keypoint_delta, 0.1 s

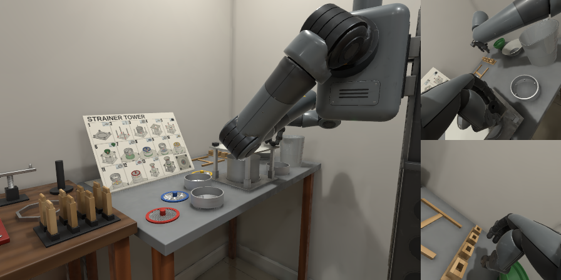R 114 206 1359, -16 97 18, -69 -24 68, 38, tips 16 20 123, 26 74 125, 6 74 125, -13 40 66. L 249 148 953, -2 100 -3, 48 -2 -88, 31, tips 17 -23 123, 26 -70 125, 6 -70 125, -13 -40 66. Base. Camera 312, 0 15 99, 100 0 0

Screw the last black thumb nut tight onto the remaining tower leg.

R500500500496499503503501497t500500500i500500500m500500500r500500500 L501503499495500505501499495t500499500i500503500m500503500r500500500 B500500500
